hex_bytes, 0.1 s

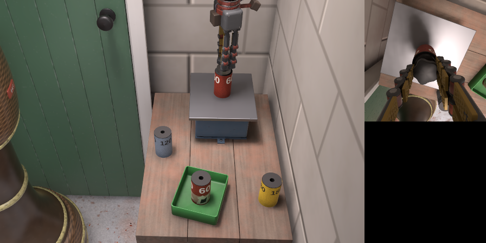R 118 715 1018, 0 100 0, 32 0 -95, 38. Camera 976, -1 69 72, 100 1 0

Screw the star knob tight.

8008008008008008009A8
